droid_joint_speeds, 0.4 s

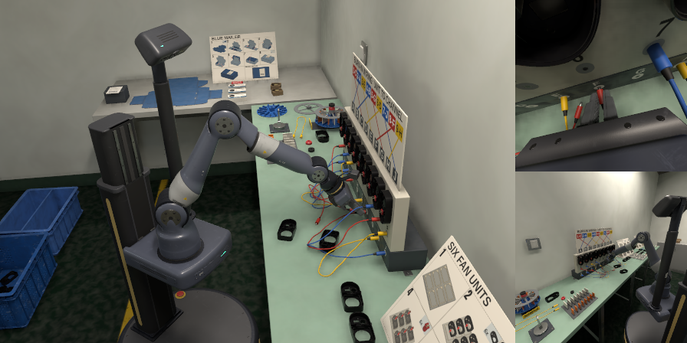R joints -35 38 82 2 19 -2, 568 362 49, 52 38 -76, 59 -81 0, 10. Torso joints 355. Base. Camera 1049 -874 956, -51 70 -49, 83 56 -6

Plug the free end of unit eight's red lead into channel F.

[0.00, 0.04, -0.07, -0.01, 0.03, 0.01, 1.00, 0.000, 0.000, 0.000, 0.000]
